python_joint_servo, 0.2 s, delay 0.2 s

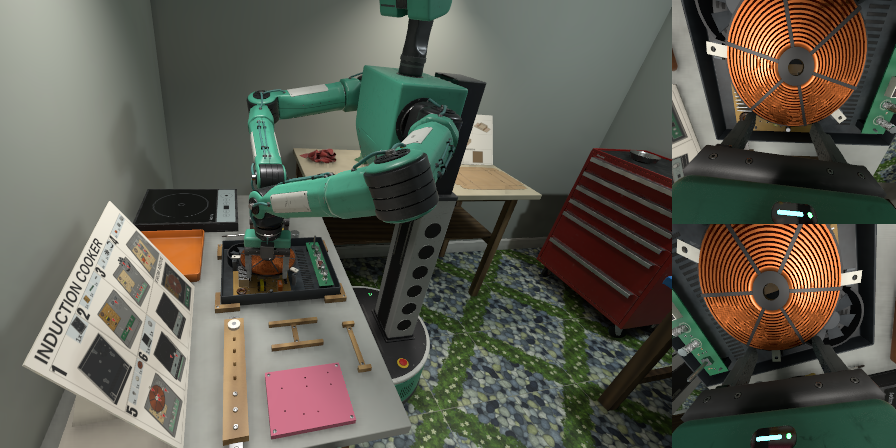R joints 80 -4 -104 86 81 -77 10, 470 150 65, -1 -2 -100, 99 -13 0, 81. L joints 94 56 -122 115 79 -64 -37, 488 302 66, 0 1 -100, -99 13 0, 80. Torso joints 682. Base. Camera 561 1035 661, -27 -82 -50, -96 24 12
right.servo_j([1.400, -0.061, -1.822, 1.509, 1.413, -1.342, 0.167])
right.gripper.move(0.081)
left.servo_j([1.646, 0.984, -2.136, 2.007, 1.374, -1.111, -0.637])
left.gripper.move(0.080)
torso.move(0.682)
base.move(0.000, 0.000, 0.000)

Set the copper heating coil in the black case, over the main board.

right.servo_j([1.394, -0.065, -1.827, 1.502, 1.402, -1.334, 0.167])
right.gripper.move(0.080)
left.servo_j([1.633, 0.988, -2.135, 2.007, 1.362, -1.088, -0.637])
